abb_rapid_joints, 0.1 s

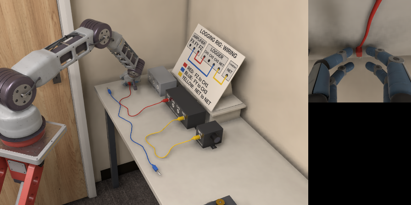R joints 19 77 65 -102 -35 -31, 961 -123 27, 56 39 -73, -58 81 -1, 25, tips 18 -21 146, 18 20 147, -18 20 146, -18 -20 147. Torso joints 569. Base. Camera -672 -779 1098, 78 24 -57, 30 -96 0
MoveAbsJ [19.0,77.2,65.4,-102.3,-34.7,-30.7], vmax, fine, tool0;
g_MoveTo 25.0;
Set_thumb [18.3,-20.8,146.5];
Set_index [18.4,20.3,146.7];
Set_middle [-18.4,20.2,146.3];
Set_ring [-18.4,-20.3,146.7];
Set_torso [568.7];
Set_base [0.0,0.0,0.0];

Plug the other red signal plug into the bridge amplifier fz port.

MoveAbsJ [18.9,77.1,65.3,-102.5,-34.7,-30.4], vmax, fine, tool0;
g_MoveTo 24.4;
Set_thumb [18.3,-20.3,146.5];
Set_index [18.4,19.3,146.7];
Set_middle [-18.4,20.2,146.2];
Set_ring [-18.4,-20.1,146.6];
